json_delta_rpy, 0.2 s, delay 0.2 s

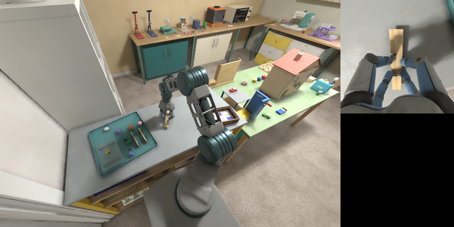R 582 -112 836, 0 0 -100, 95 30 0, 33, tips 0 -29 158, 23 0 158, 0 23 158, -29 0 158. Base. Head -25 49. Camera 11 130 1564, 60 -28 -75, -43 -91 0

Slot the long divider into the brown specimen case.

{"arm": {"position": {"x": 4.1, "y": 5.9, "z": 17.4}, "rotation": {"roll": 1.3, "pitch": 0.1, "yaw": -5.5}, "grip": 0.12}}
